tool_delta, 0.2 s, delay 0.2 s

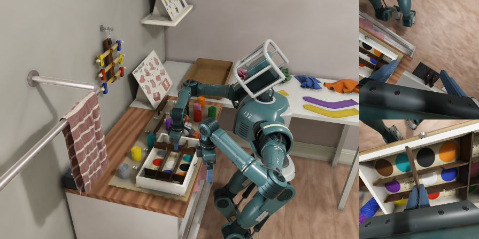R -13 1096 1433, -3 100 1, -28 0 -96, 4. L 114 919 1055, 1 100 1, 9 1 -100, 110. Base. Camera 1210, 0 54 84, 100 0 0

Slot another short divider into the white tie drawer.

R504500509499500499496
